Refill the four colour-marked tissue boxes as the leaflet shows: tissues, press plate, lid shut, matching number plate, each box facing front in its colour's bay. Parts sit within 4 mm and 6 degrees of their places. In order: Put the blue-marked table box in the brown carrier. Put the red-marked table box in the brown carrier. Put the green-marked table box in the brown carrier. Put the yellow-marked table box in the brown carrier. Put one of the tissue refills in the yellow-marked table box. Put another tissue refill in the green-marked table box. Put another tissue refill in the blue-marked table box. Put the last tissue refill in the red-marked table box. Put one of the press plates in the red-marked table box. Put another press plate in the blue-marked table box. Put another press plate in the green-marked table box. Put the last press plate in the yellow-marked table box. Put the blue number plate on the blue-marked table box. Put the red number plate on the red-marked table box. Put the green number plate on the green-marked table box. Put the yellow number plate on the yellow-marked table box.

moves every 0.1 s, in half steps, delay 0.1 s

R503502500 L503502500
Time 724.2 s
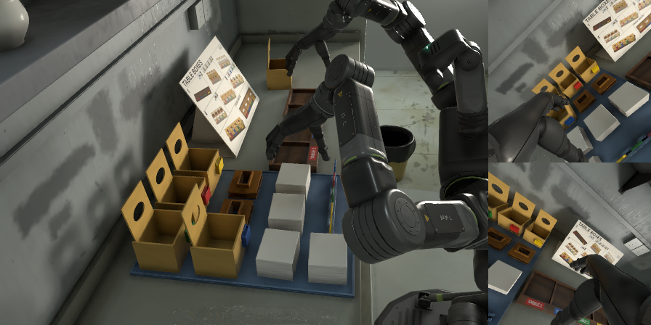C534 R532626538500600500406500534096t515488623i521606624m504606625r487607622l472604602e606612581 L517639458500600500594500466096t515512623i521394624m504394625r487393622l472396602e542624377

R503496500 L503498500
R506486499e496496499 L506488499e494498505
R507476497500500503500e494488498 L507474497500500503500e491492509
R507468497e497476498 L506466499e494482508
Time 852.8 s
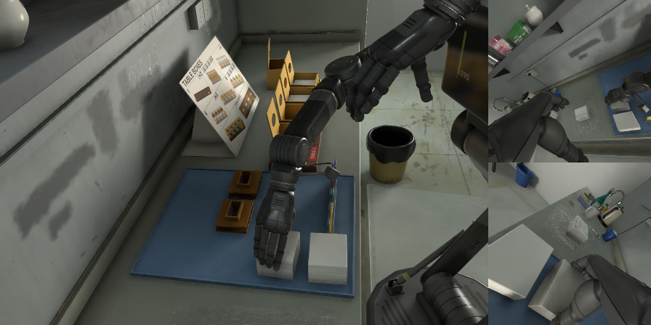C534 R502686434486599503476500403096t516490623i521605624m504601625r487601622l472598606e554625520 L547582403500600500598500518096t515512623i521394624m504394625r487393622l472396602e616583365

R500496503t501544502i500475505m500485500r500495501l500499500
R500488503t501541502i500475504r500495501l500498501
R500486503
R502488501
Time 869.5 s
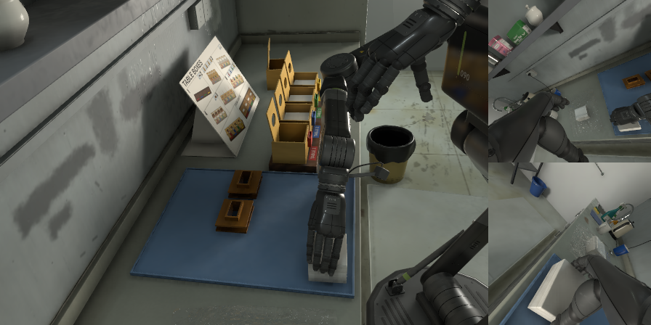C534 R529686428486599502484500401096t515485622i521607624m504602625r488601621l472597606e552626527 L547582403500600500598500518096t515512623i521394624m504394625r487393622l472396602e616583365

Rt500543504i499480504m501488501r500493501
R502500501m500487501
R502494501t500539502i499480504m500486500r500492501l500499501
R502486501m500486500r500491501
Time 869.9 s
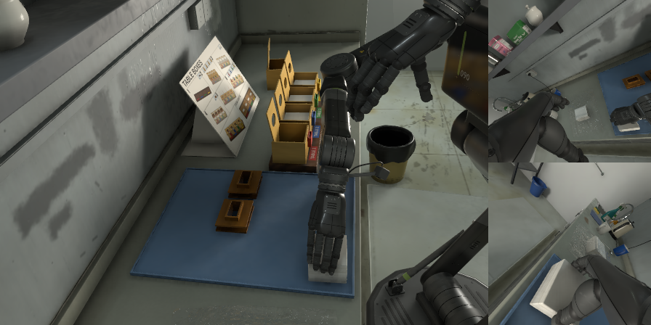C534 R529686428486599503485500401092t515494625i521602625m504601626r487601621l472600605e552626527 L547582403500600500598500518096t515512623i521394624m504394625r487393622l472396602e616583365

R500484503i500481504r501491501
R500488503t500533501r501491501
R500492503
Rr500496501
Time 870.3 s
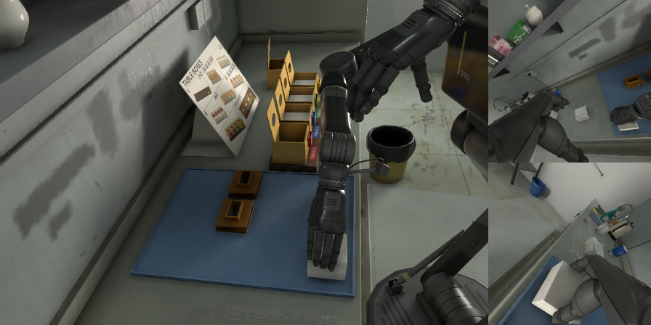C534 R529684428486599502485500401086t515497625i521600626m503597626r488597622l472599605e551625528 L547583402500600500598500518096t515512623i521394624m504394625r487393622l472396602e616583365

hold
hold
R501480506t500533501i499484503r501494500
R501456513e488470513
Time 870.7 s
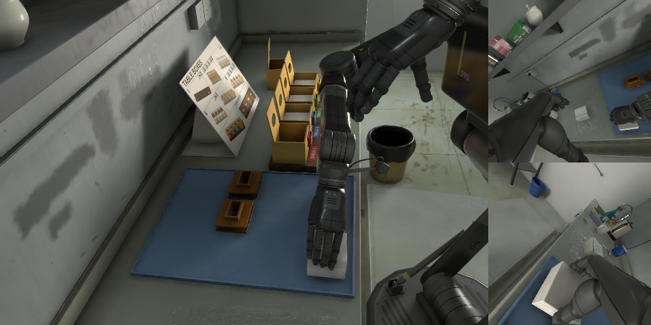C534 R529683428486599502484500401086t515497625i521599626m503596626r487597622l472599605e551625528 L547583402500600500598500518096t515512623i521394624m504394625r487393622l472396602e616583365

R499434529e482458532
R499422546r500497500e481454548
R493420564500502497500e482456563
R492428580e486460578
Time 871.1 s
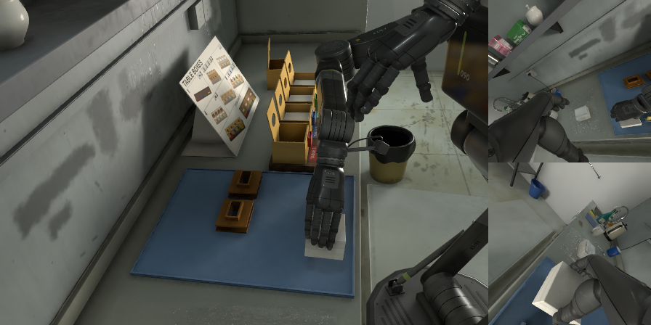C534 R529670434486599502484500401086t514497625i521599626m503596626r488597622l472599605e548617535 L547582402500600500598500518096t515512623i521394624m504394625r487393622l472396602e616583365

R491444592500502497500
R491458599500500497500
R489472605500500497500
R488482609501502496500
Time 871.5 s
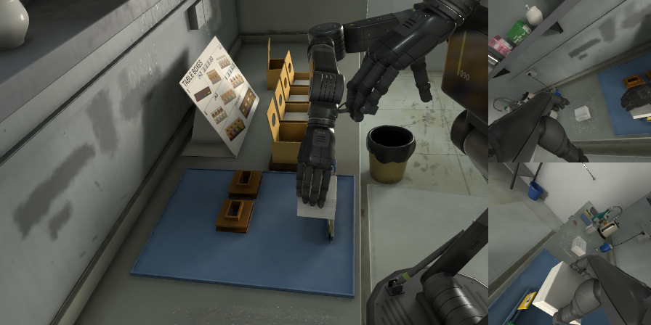C534 R526657452487599501483499401086t514497625i521599626m503597626r487597622l472599605e545611553 L547583403500600500598500518096t515512623i521394624m504394625r487393622l472396602e616583365

R491492612e521490598
R491498609500500497500e527492593
R491504609500500497500
R491508612t500531501r501496501
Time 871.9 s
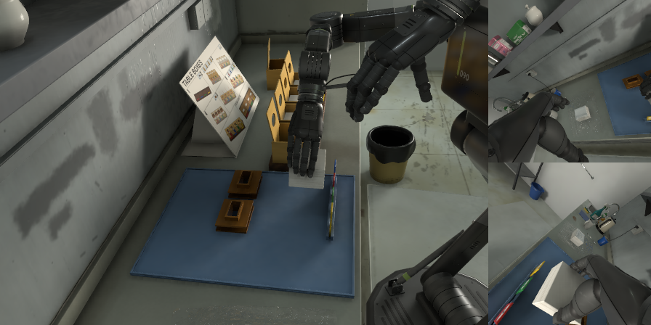C534 R523654476489599501483499402086t514497625i521599626m503597626r487597622l472599605e550610575 L547582403500600500598500518096t515512623i521394624m504394625r487393622l472396602e616583365

R492512610
R492512610500502497500
R495514610t501531501r500493501
R496516608e556494570
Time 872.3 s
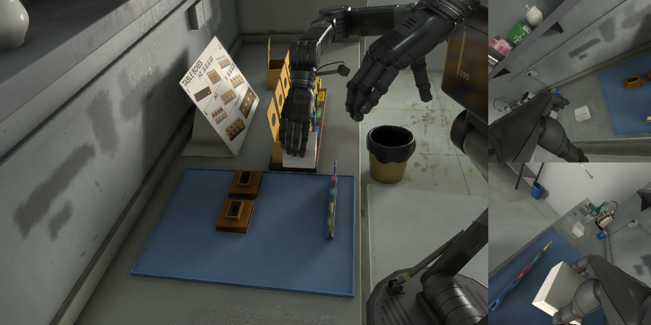C534 R521656500490600501482499402086t514497625i521599626m503597626r488597622l472599605e560611594 L547582403500600500598500518096t515512623i521394624m504394625r487393622l472396602e616583365

R496516608501500498500e556490562
R497516606e556494555
R500516606500502497500e559494552
R500514603
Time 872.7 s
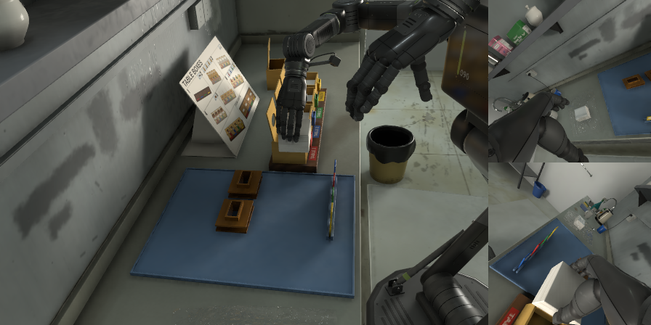C534 R520659523491600501482499402085t514497625i521599626m503596626r487596622l472599605e572610609 L547582403500600500598500518096t515512623i521394624m504394625r487393622l472396602e616583365

R501510584
R502506563501500498500
R503504537
R502502518
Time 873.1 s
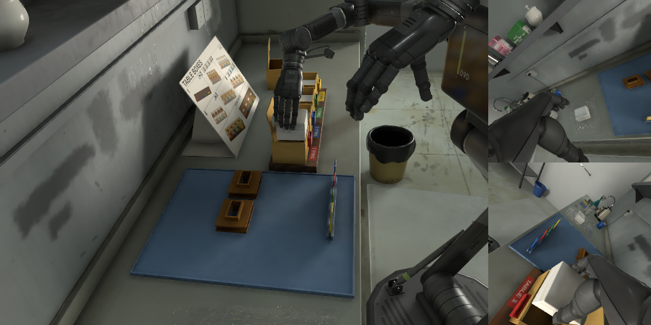C534 R520661542492600500481499402085t514497625i521599626m503596626r487596622l472599605e582609617 L547582403500600500598500518096t515512623i521394624m504394625r487393622l472396602e616583365

R500502507
hold
hold
hold
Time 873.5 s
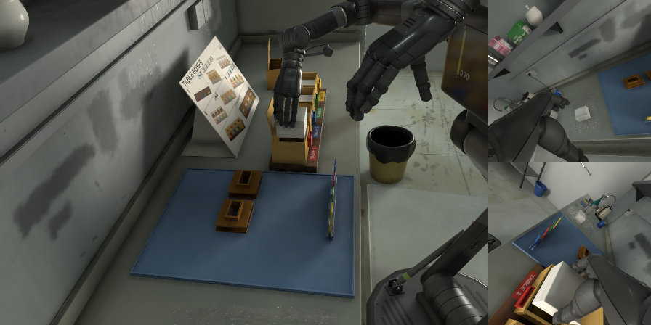C534 R520661544493600501481499402085t514497625i521599626m503596626r487596622l472599605e584609618 L547582403500600500598500518096t515512623i521394624m504394625r487393622l472396602e616583365

hold
hold
R502500497t500530501i499485502m501490500r501493501
hold
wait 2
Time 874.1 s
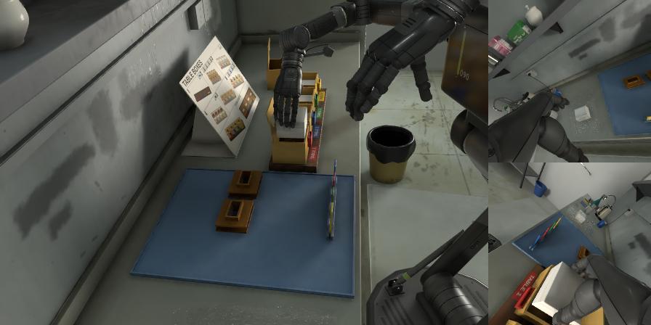C534 R520661544493600501481499402086t514496625i521599626m504595626r488595623l472599605e583609618 L547582403500600500598500518096t515512623i521394624m504394625r487393622l472396602e616583365

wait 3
R497508498499500502500
R492516497498500503500
R495526497
R498532499500500503500
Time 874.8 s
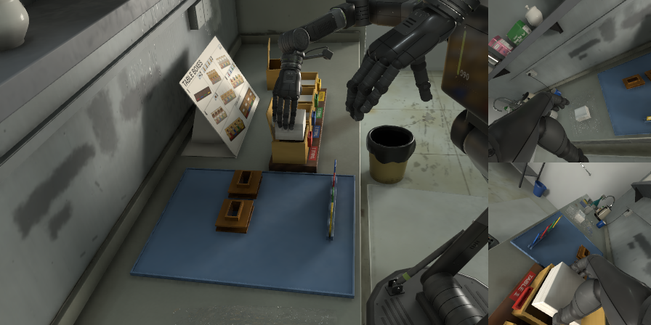C534 R518663544492600500481498402086t514496625i521599626m504595626r488595623l472599605e583610617 L547582403500600500598500518096t515512623i521394624m504394625r487393622l472396602e616583365

R501534498
R501534498
R501526498
R500518500
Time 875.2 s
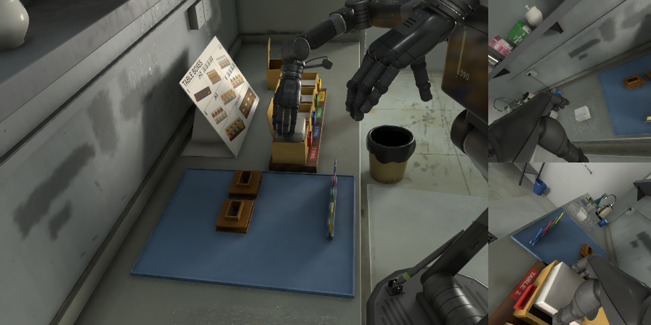C534 R518670543491600500481498402086t514496625i521598626m504595626r488595623l472599605e583612617 L547582403500600500598500518096t515512623i521394624m504394625r487393622l472396602e616583365

hold
hold
hold
Rt500515502i500494501m500496500r500497500
Rt501500500i500501500m500499500r500499500
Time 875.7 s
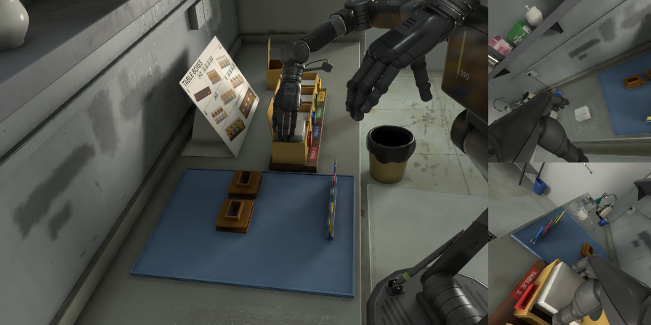C534 R518672543491600500481498402086t514496625i521599626m504595626r488595623l472599605e583612616 L547582403500600500598500518096t515512623i521394624m504394625r487393622l472396602e616583365

Rt500499500m500501500r500501500l500501500
Ri500502499m500502500r500502500l500502499
Rt499501500i500502499m500502500r500503500l500502499
R503502500t500501500i500503499m500503500r500503500l500503499
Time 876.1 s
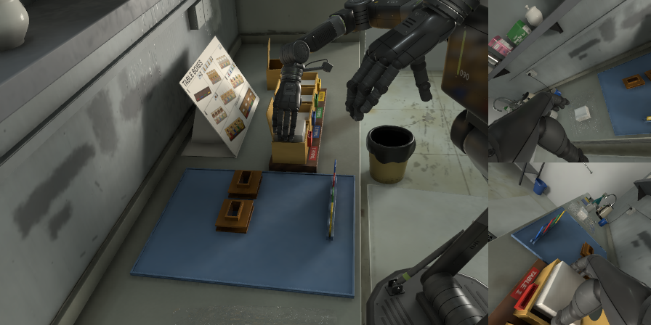C534 R518672543491600500481498402093t515491624i521600626m504598626r487597623l472599605e583612616 L547582403500600500598500518096t515512623i521394624m504394625r487393622l472396602e616583365

Rt500501500i500506498m500503500r500503500
Rt500498500m500506500r500506500l500502499
Rt500497499m500505499r500505499l499503498
Rt500497499i500503499m500504499r500504499
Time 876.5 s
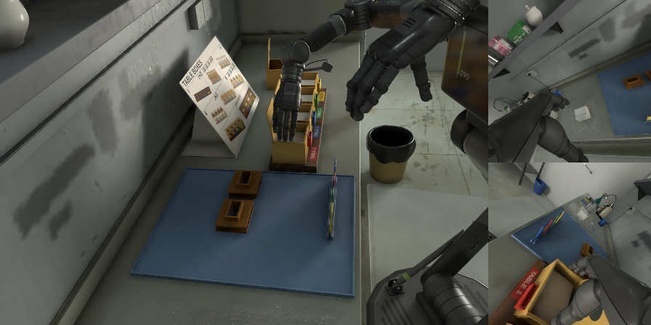C534 R518672543491600500481498402096t515491624i521602625m504603626r487603623l472601604e583612616 L547582403500600500598500518096t515512623i521394624m504394625r487393622l472396602e616583365

hold
Rl500503498
Rr500501500
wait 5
Ri500502499
hold
hold
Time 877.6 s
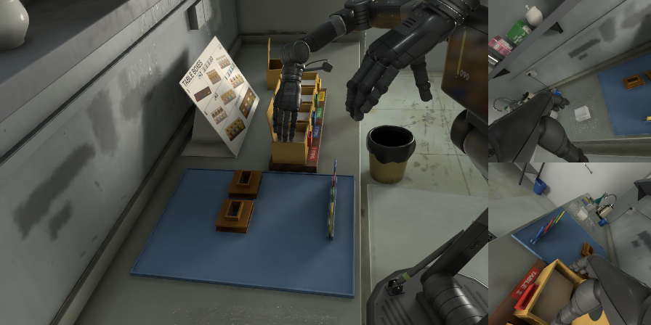C534 R518672543491600500481498402096t515488623i521603625m504606625r487606622l473601604e583612616 L547582403500600500598500518096t515512623i521394624m504394625r487393622l472396602e616583365

hold
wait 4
R501492488
R499484474
R495488452
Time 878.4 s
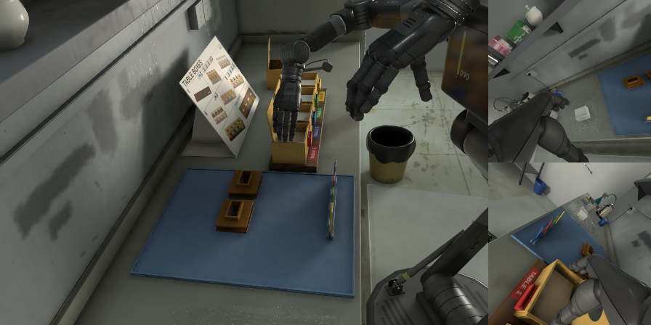C534 R518672543491600500481498402096t515488623i521601626m504606625r487606622l473601604e582612616 L547582403500600500598500518096t515512623i521394624m504394625r487393622l472396602e616583365

R494502439e464502474
R496520448
R498534469
R502546487
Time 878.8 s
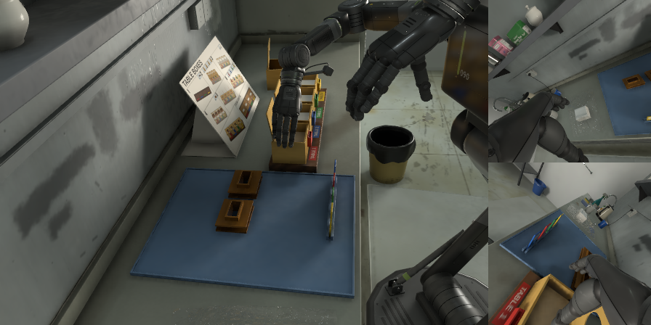C534 R517671532491600500481499402096t515488623i521601626m504606625r487606622l473601604e576613611 L547582403500600500598500518096t515512623i521394624m504394625r487393622l472396602e616583365

R502548497
R502534501
R502520501
R498508496
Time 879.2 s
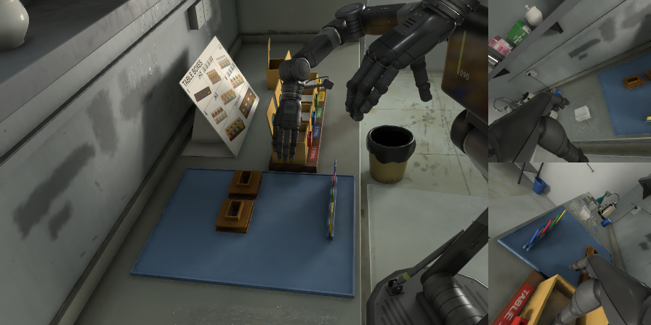C534 R517680530491600500481498402096t515488623i521601626m504606625r487606622l473601604e575617609 L547582403500600500598500518096t515512623i521394624m504394625r487393622l472396602e616583365

R499504492t501500500
R497502493
R500500497
R502490501t501502501
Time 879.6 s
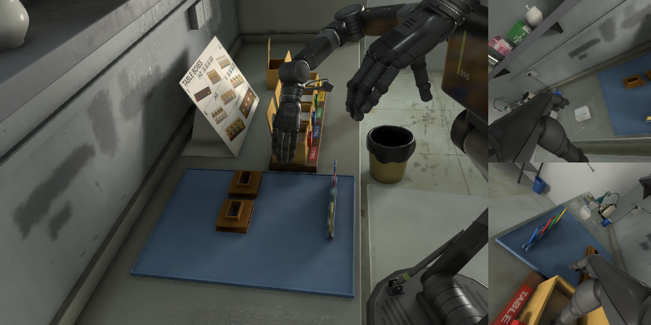C534 R516681529491600500481499402096t515487622i521601626m504606625r487606622l473601604e574618608 L547582403500600500598500518096t515512623i521394624m504394625r487393622l472396602e616583365

R502482501
R502486501
R503494500t499499500
hold
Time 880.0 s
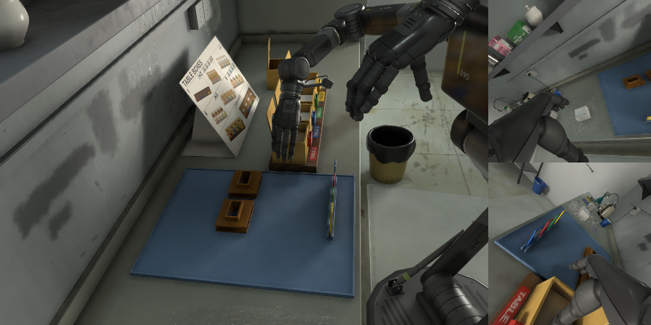C534 R516678529491600500481498402096t516489623i521601626m504606625r487606622l473601604e574617609 L547582403500600500598500518096t515512623i521394624m504394625r487393622l472396602e616583365

hold
R500502500
hold
R502500501
R502486501
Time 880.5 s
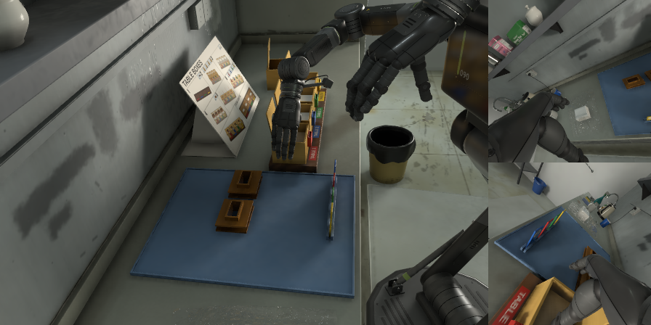C534 R516678529491600500481498402096t515488623i521601626m504606625r487606622l473601604e574617609 L547582403500600500598500518096t515512623i521394624m504394625r487393622l472396602e616583365

R502472501
R503466500
R503468500
R502476501
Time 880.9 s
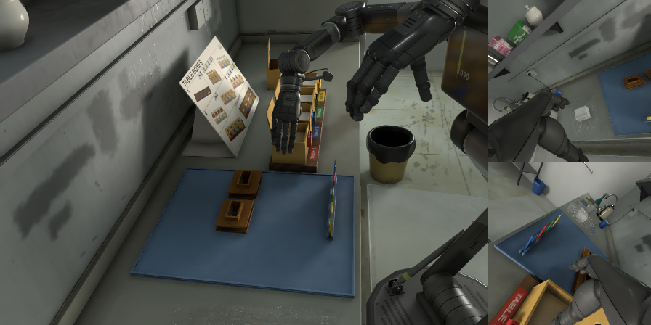C534 R516672529491600500481498402096t515488623i521601626m504606625r487606622l473601604e574615610 L547582403500600500598500518096t515512623i521394624m504394625r487393622l472396602e616583365

R500486500
hold
hold
hold
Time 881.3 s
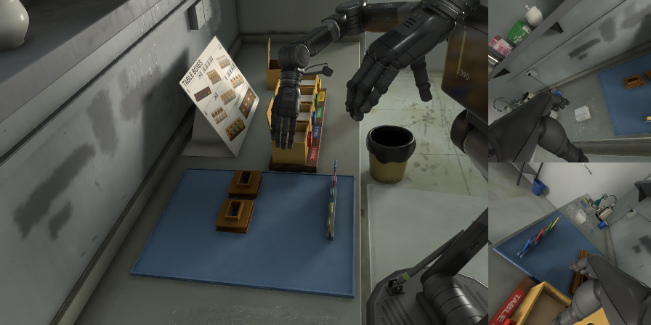C534 R516669529491600500481498402096t515488623i521601626m504606625r487606622l473601604e574614610 L547582403500600500598500518096t515512623i521394624m504394625r487393622l472396602e616583365

hold
Ri501504499m501500500r500493501l499501499
Ri502504499r500462496l501482505
Ri503504499m502501500r502438470l505451496
Rr503449450l507441469
Rr502477453l504463453
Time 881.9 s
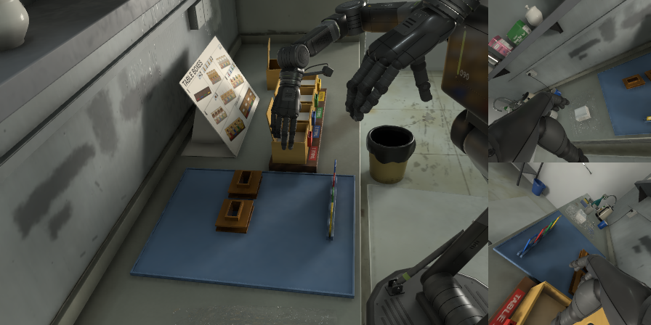C534 R516669529491600500481498402096t515488623i523605624m505606625r488551603l476562605e574614610 L547582403500600500598500518096t515512623i521394624m504394625r487393622l472396602e616583365

Rm501500500l501489465
Rl500500487
Rr500500498l501500498
R498500496500504500500t500510501i500494501m500494500r500500499l501501497
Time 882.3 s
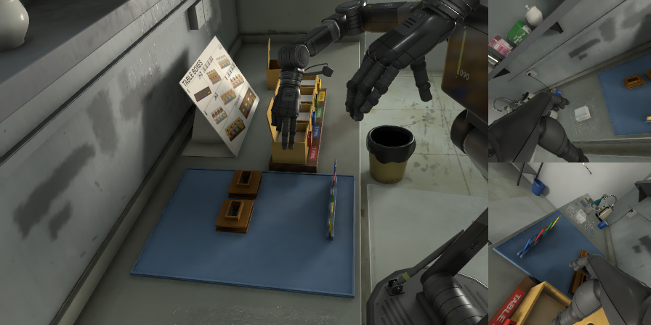C534 R516669529491600500481498402096t515488623i524606624m506606625r490540567l478538563e574614610 L547582403500600500598500518096t515512623i521394624m504394625r487393622l472396602e616583365

R490502486498510499500t500516501i500489501m500489500
R484504478498518499500t500515501i500489500m500488500
R479506475497526500500t500512500i500493499m500488500e482494484
R475506473497534500500t500513500i500492499m500488500
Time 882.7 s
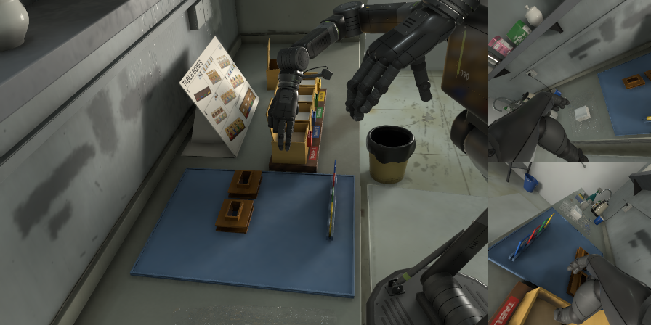C534 R513670525492600500471498404074t515504624i524593626m506594625r490540566l479539560e572614608 L547582403500600500598500518096t515512623i521394624m504394625r487393622l472396602e616583365

R476506475497536500500t500514500i500489500m500488500
R476508478497538500500t500512500i500488500m500488500
R478508482497538500500t500510500i500488500m500488500
R480510483497538500500t500508500i500488500m500488500
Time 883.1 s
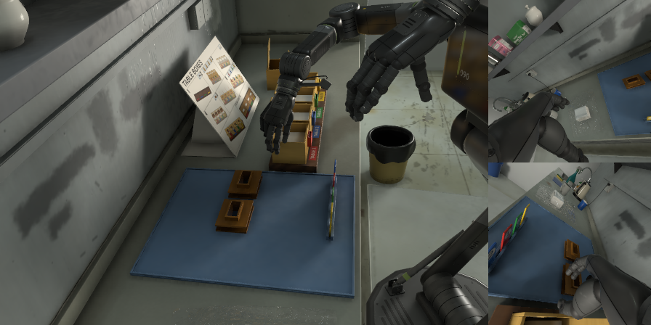C534 R508671520492600500446496416044t515520624i524580625m506578625r490540566l479539560e569614604 L547582403500600500598500518096t515512623i521394624m504394625r487393622l472396602e616583365

R480510483497536500500t500509500i500488500m500488500
R479510485497536500500t500509500i500488500m500488500
R479512488498538499500t500503499i500497499m500497499l500500499
R479514488498538499500t501515495i499492498m500492497r500501498l500500498
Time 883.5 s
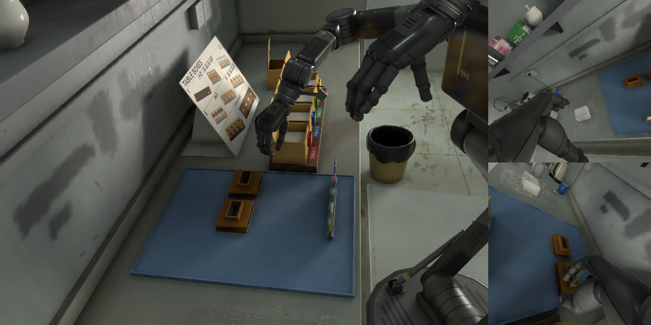C534 R503673516493600501425495434018t515530625i524564626m506563626r490540566l479539560e565617600 L547582403500600500598500518096t515512623i521394624m504394625r487393622l472396602e616583365

R479514488497538500500t500502500i500496500m500498500r500501500l500500499
R480514490499538502500t501507498i499496499m500495499r500500499
R479512492499538502500t500494502i501502501m500501501r500500501l500500501
R477514491497538500500t500502500i500498500m500498500r500499500
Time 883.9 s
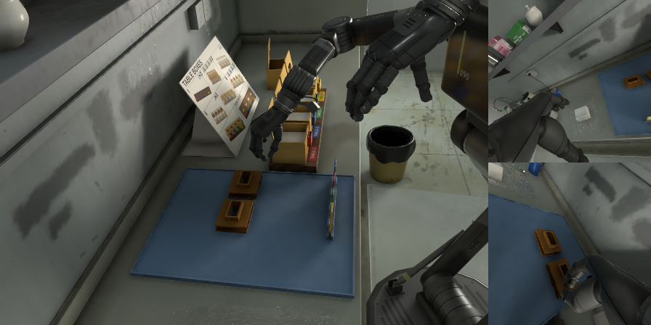C534 R498676514493600501409494458007t516538622i523560624m506559624r490540565l478539559e562621594 L547582403500600500598500518096t515512623i521394624m504394625r487393622l472396602e616583365

R475516490497538500500t501513495i499492498m499493497r500500498l501500498e480510463
R475514490498536499500t500500501i500499500m499500500r501500500l501500500
R475514490498536499500t499493502i501503501m500504501r500500501
R475516490497536500500
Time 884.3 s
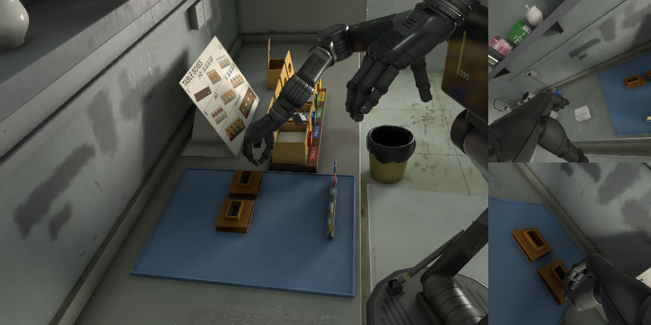C534 R492678511494600501401495485002t516540622i523557624m506557624r490540565l479539559e558625586 L547582403500600500598500518096t515512623i521394624m504394625r487393622l472396602e616583365

R474514489497536500500m501502501
R475512490499532502500
R480510493500526500500
R488508496500518500500
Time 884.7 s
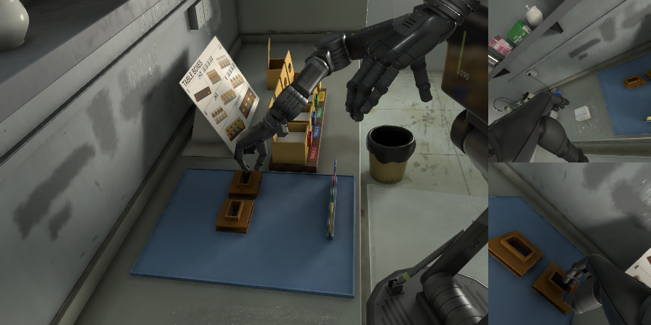C534 R486681509495600501401495511012t515533624i524560625m507560625r490540566l479539559e554628576 L547582403500600500598500518096t515512623i521394624m504394625r487393622l472396602e616583365

R494504498499510502500
R498504499
R500502500500502500500
hold
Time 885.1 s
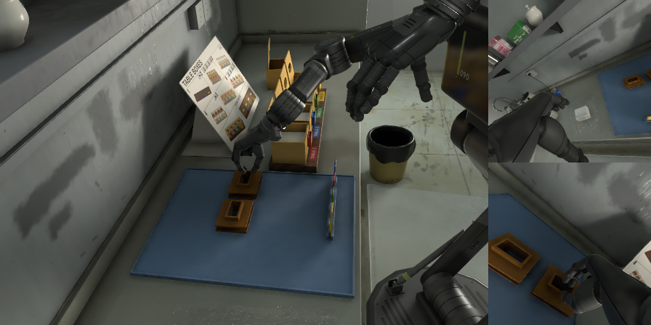C534 R485682508495600501402494518012t515533624i524560625m507560625r490540566l479539559e554629572 L547582403500600500598500518096t515512623i521394624m504394625r487393622l472396602e616583365

hold
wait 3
R502500504
hold
hold
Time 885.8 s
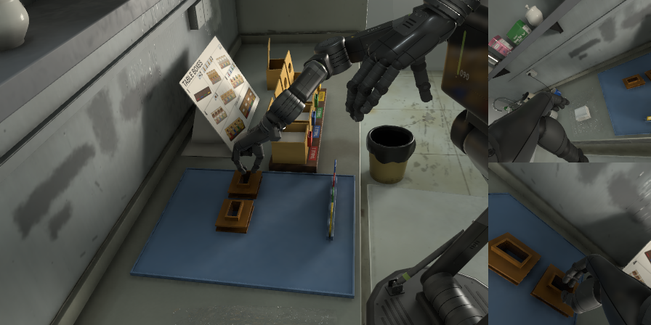C534 R485682508495600501402495518012t515533624i524560625m507560625r490540566l479539559e553629571 L547582403500600500598500518096t515512623i521394624m504394625r487393622l472396602e616583365

hold
R502502501
R501502498500498500500 B500501498
R501502496 B500502496
R500502493500498500500 B501502494
R498500489500496500500 B501503492
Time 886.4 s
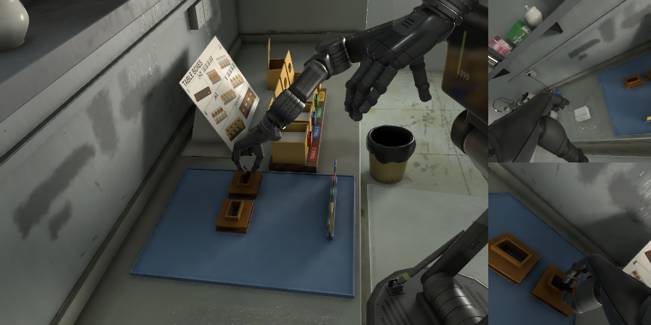C534 R485682509495600501402495518012t515533624i524560625m507560625r490540566l479539559e554629571 L546582403500600500598500518096t515512623i521394624m504394625r487393622l472396602e616583364

R498500486500496500500 B501504490
R499502484500496500500 B501505488
R500500483499494502500 B501505486
R500500480499494502500 B501506484
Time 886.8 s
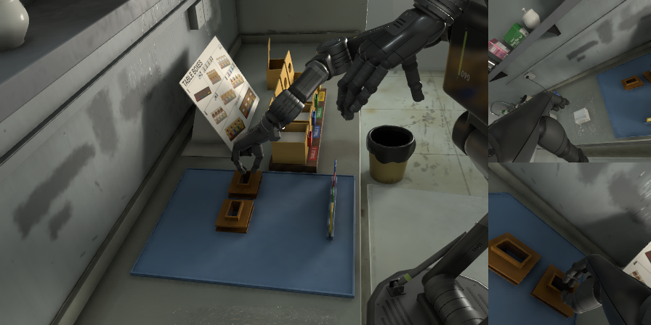C534 R485682508495600501402495518012t515533624i524560625m507560625r490540566l479539559e555629570 L544582404500600500599500515096t515512623i521394624m504394625r487393622l472396602e612583363

R499502477500492500500 B501507483
R497502476500492500500e492492484 B501507481
R497500473500492500500 B502508480
R497500473500492500500 B502508479
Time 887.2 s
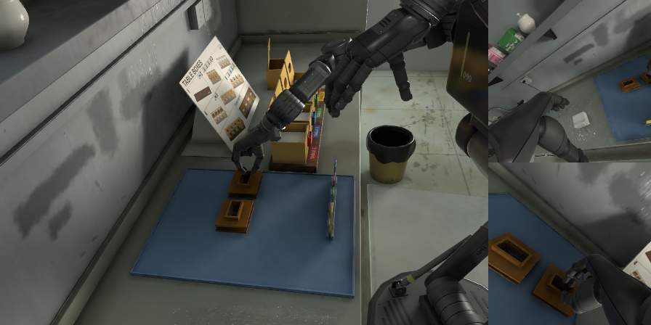C534 R485682508495600501402495518012t515533624i524560625m507560625r490540566l479539559e558629568 L539582406500600500600500510096t515512623i521394624m504394625r487393622l472396602e605583362

R498502472500492500500 B502508479
R498500472500490500500 B502509477
R497500470499490502500 B502510476
R498502469499492502500 B501509477
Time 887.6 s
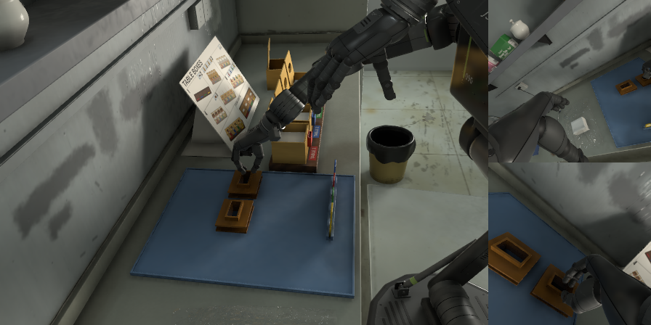C534 R485682508495600501402495518012t515533624i524560625m507560625r490540566l479539559e561629566 L533582409500600500600500503096t515512623i521394624m504394625r487393622l472396602e596583361

R499502467500490500500 B502509477
R498500469500490500500 B502509476
R495500472500490500500 B502510476
R497502470500490500500 B502509477
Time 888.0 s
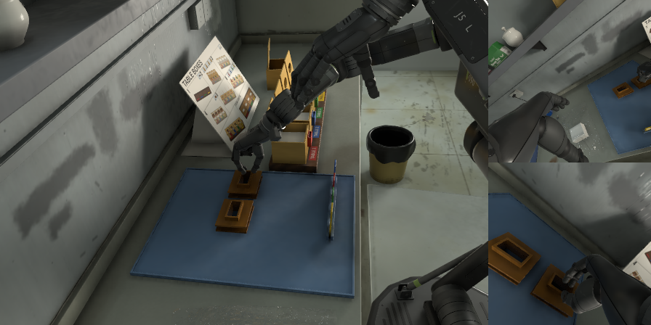C534 R485682508495600501402495518012t515533624i524560625m507560625r490540566l479539559e565629563 L528582413500600500600500496096t515512623i521394624m504394625r487393622l472396602e587583360

R498500472500492500500 B502509477
R498500472499492502500 B502509478
R499500474499492502500e492496484 B502508478
R499502474500492500500e492492484 B501507480
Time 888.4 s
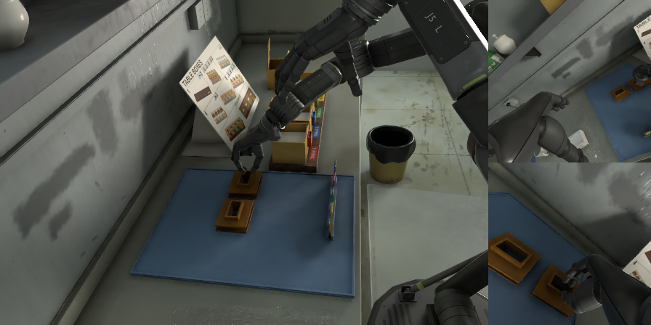C534 R485682508495600501402495518012t515533624i524560625m507560625r490540566l479539559e568629559 L522582417500600500599500489096t515512623i521394624m504394625r487393622l472396602e577583360

R497502476500492500500 B501507481
R499500477500492500500 B501507483
R500500480500494500500 B501507484
R498500482499494502500 B501506486
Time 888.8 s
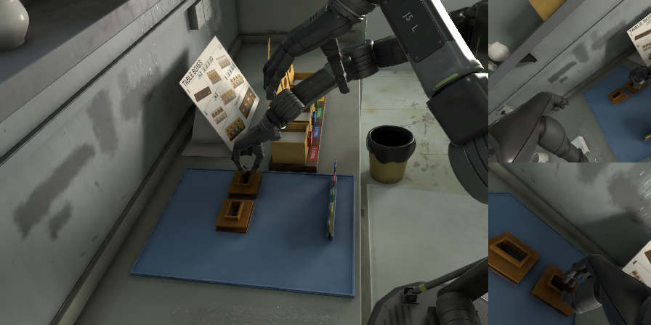C534 R485682509495600501402495518012t515533624i524560625m507560625r490540566l479539559e571628557 L518582421500600500599500484096t515512623i521394624m504394625r487393622l472396602e570583361

R499500484 B501505487
R501502488500496500500 B501504490
R501502491500496500500 B501503492
R502502494 B501502493
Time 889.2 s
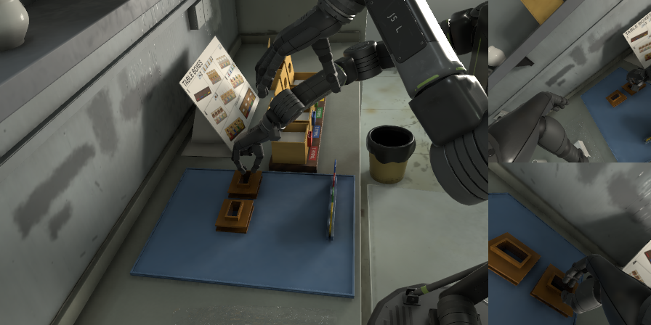C534 R485682509495600501402495518012t515533624i524560625m507560625r490540566l479539559e572628555 L515583423500600500598500479096t515512623i521394624m504394625r487393622l472396602e564583362

R501500496 B500502495
hold
R503500500
hold
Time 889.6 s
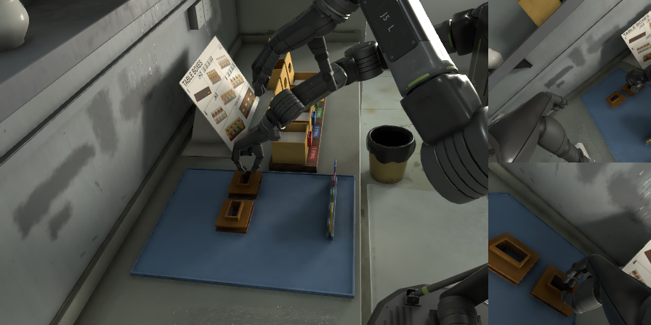C534 R485682509495600501402495518012t515533624i524560625m507560625r490540566l479539559e573628554 L514583424500600500597500478096t515512623i521394624m504394625r487393622l472396602e562583362

hold
hold
hold
R503500500
